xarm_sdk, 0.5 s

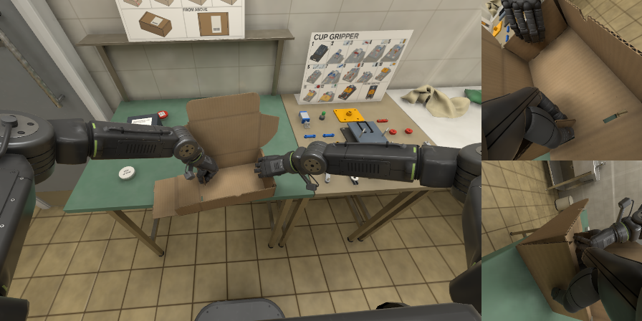R 520 -123 888, 56 5 -83, -12 99 -2, 10, tips 13 32 102, 20 54 105, 4 54 104, -11 52 102, -23 52 92. L 516 89 865, -5 33 -94, -34 88 33, 0, tips 15 -30 104, 18 -42 105, 4 -42 104, -10 -41 102, -23 -39 92. Base. Camera 124 -8 1437, 64 -4 -77, -7 -100 0
right.set_servo_cartesian([519.9, -123.1, 888.0, -178.7, 34.1, -172.3])
right.set_gripper_position(100)
right.move_thumb(13.4, 31.6, 102.0)
right.move_index(19.7, 53.8, 105.0)
right.move_middle(4.0, 53.7, 104.4)
right.move_ring(-10.5, 52.4, 102.2)
right.move_little(-22.6, 52.4, 91.8)
left.set_servo_cartesian([515.9, 89.1, 865.5, 160.8, 3.9, -160.2])
left.set_gripper_position(0)
left.move_thumb(14.7, -30.2, 104.2)
left.move_index(17.5, -41.5, 105.2)
left.move_middle(3.9, -42.0, 103.7)
left.move_ring(-9.9, -40.9, 101.7)
left.move_little(-23.0, -39.4, 91.7)
base.move(0.0, 0.0, 0.0)

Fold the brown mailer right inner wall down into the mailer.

right.set_servo_cartesian([523.9, -124.4, 888.1, -181.0, 35.9, -172.5])
right.set_gripper_position(0)
right.move_thumb(17.6, 65.4, 82.1)
right.move_index(16.6, 29.1, 94.7)
right.move_middle(3.7, 40.6, 99.3)
right.move_ring(-9.9, 47.0, 100.1)
right.move_little(-22.6, 48.7, 91.3)
left.set_servo_cartesian([515.1, 94.8, 852.2, 158.8, 2.8, -160.4])
left.move_thumb(14.1, -46.3, 99.0)
left.move_index(16.8, -33.7, 101.7)
left.move_middle(3.9, -40.9, 103.3)
left.move_ring(-9.8, -40.7, 101.6)
left.move_little(-23.2, -39.5, 91.8)
base.move(-0.1, 0.0, 0.0)
